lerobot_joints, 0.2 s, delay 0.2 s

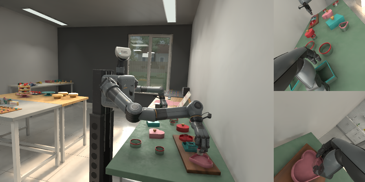R joints 54 33 -45 70 23 -101 98, 700 -264 90, -2 0 -100, 41 -91 -1, 24, tips 17 26 123, 25 66 124, 6 67 124, -14 43 56. L joints -46 59 42 107 108 -78 -71, 283 552 51, 1 0 -100, -63 77 0, 73, tips 17 -2 124, 28 -91 125, 6 -92 125, -13 -41 67. Torso joints 668. Base. Camera 691 -1133 481, -39 91 -13, 92 40 5
{"right_j1.pos": 54.0, "right_j2.pos": 32.5, "right_j3.pos": -45.1, "right_j4.pos": 70.0, "right_j5.pos": 22.7, "right_j6.pos": -101.3, "right_j7.pos": 97.5, "right_grip.pos": 25, "right_thumb_x.pos": 16.9, "right_thumb_y.pos": 26.0, "right_thumb_z.pos": 123.2, "right_index_x.pos": 25.3, "right_index_y.pos": 66.2, "right_index_z.pos": 124.0, "right_middle_x.pos": 5.6, "right_middle_y.pos": 67.5, "right_middle_z.pos": 124.2, "right_ring_x.pos": -13.6, "right_ring_y.pos": 43.2, "right_ring_z.pos": 56.3, "left_j1.pos": -46.4, "left_j2.pos": 59.4, "left_j3.pos": 42.4, "left_j4.pos": 106.5, "left_j5.pos": 107.6, "left_j6.pos": -77.5, "left_j7.pos": -71.5, "left_grip.pos": 76, "left_thumb_x.pos": 16.6, "left_thumb_y.pos": -1.8, "left_thumb_z.pos": 123.9, "left_index_x.pos": 27.6, "left_index_y.pos": -91.1, "left_index_z.pos": 124.9, "left_middle_x.pos": 5.6, "left_middle_y.pos": -92.1, "left_middle_z.pos": 125.1, "left_ring_x.pos": -13.1, "left_ring_y.pos": -40.6, "left_ring_z.pos": 66.6, "t1.pos": 668.0, "forward.pos": 0.0, "left.pos": 0.0, "turn_left.pos": 0.0}

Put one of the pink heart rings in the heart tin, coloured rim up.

{"right_j1.pos": 52.7, "right_j2.pos": 31.7, "right_j3.pos": -46.0, "right_j4.pos": 68.5, "right_j5.pos": 21.8, "right_j6.pos": -98.7, "right_j7.pos": 97.7, "right_grip.pos": 10, "right_thumb_x.pos": 17.3, "right_thumb_y.pos": 34.7, "right_thumb_z.pos": 121.2, "right_index_x.pos": 25.3, "right_index_y.pos": 62.4, "right_index_z.pos": 123.1, "right_middle_x.pos": 5.6, "right_middle_y.pos": 62.7, "right_middle_z.pos": 122.5, "right_ring_x.pos": -13.4, "right_ring_y.pos": 42.9, "right_ring_z.pos": 56.7, "left_j1.pos": -45.2, "left_j2.pos": 58.8, "left_j3.pos": 39.7, "left_j4.pos": 105.6, "left_j5.pos": 106.4, "left_j6.pos": -76.2, "left_j7.pos": -72.8, "left_grip.pos": 77, "left_thumb_x.pos": 16.8, "left_thumb_y.pos": -1.1, "left_thumb_z.pos": 124.0, "left_index_x.pos": 27.7, "left_index_y.pos": -91.3, "left_index_z.pos": 124.9, "left_middle_x.pos": 5.6, "left_middle_y.pos": -92.3, "left_middle_z.pos": 125.1, "left_ring_x.pos": -13.3, "left_ring_y.pos": -40.6, "left_ring_z.pos": 66.1, "t1.pos": 668.0, "forward.pos": 0.0, "left.pos": 0.0, "turn_left.pos": 0.0}
